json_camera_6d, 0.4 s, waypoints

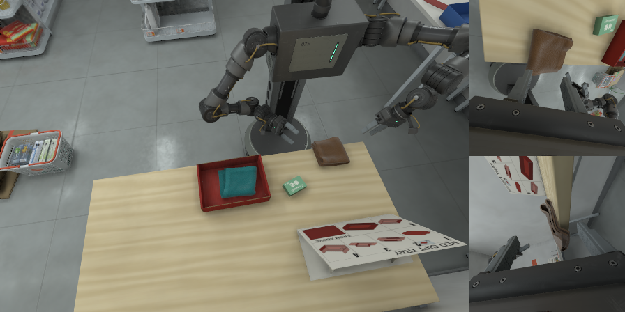R 299 -95 1121, 71 64 -28, 2 38 92, 100. L 575 -105 951, -44 47 76, -88 -9 -46, 50. Base. Camera 995, -2 -45 -89
{"right": {"position": [0.299, -0.095, 1.121], "rotation": [-0.701, 0.663, -0.263, 0.016, 0.383, 0.924], "gripper": 0.100}, "left": {"position": [0.575, -0.105, 0.951], "rotation": [0.148, 0.879, -0.454, -0.884, -0.089, -0.460], "gripper": 0.050}, "base": [0.000, 0.000, 0.000]}

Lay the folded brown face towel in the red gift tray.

{"right": {"position": [0.449, -0.101, 1.150], "rotation": [-0.909, 0.359, -0.210, 0.044, 0.586, 0.809], "gripper": 0.100}, "left": {"position": [0.575, -0.105, 0.951], "rotation": [0.148, 0.879, -0.454, -0.883, -0.089, -0.460], "gripper": 0.050}, "base": [0.000, 0.000, 0.000]}
